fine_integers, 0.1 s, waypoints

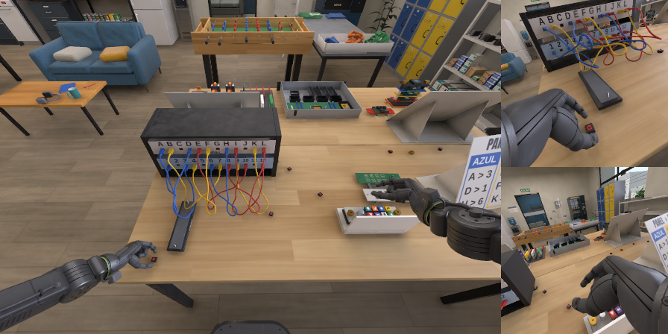R 441 -345 253, 49 58 -64, 76 -65 0, 12, tips 13 22 105, 13 56 105, 5 36 62, -8 34 55, -18 33 50. L 337 316 23, -1 -47 -88, -100 1 0, 18, tips 13 -18 105, 13 -61 105, 6 -37 62, -8 -34 56, -18 -33 50. Base. Head 0 48. Camera 130 0 690, 67 0 -74, 0 -100 0
44134,-34457,25339,-23282,-10771,-10819,1156,1272,2215,10451,1296,5632,10540,510,3631,6206,-822,3357,5543,-1797,3310,4991,33689,31646,2269,19379,-19587,4763,1808,1263,-1815,10462,1262,-6094,10533,565,-3671,6184,-800,-3411,5559,-1756,-3316,4986,0,0,0,-6,8394

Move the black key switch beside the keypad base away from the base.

44149,-34432,25338,-23317,-10819,-10818,1202,1288,2199,10480,1300,5650,10516,471,3658,6182,-823,3356,5548,-1742,3329,4921,33753,31602,1283,19422,-19555,4762,1698,1269,-1803,10463,1271,-6041,10554,563,-3675,6230,-808,-3333,5528,-1741,-3325,4986,1,-54,0,-10,8394
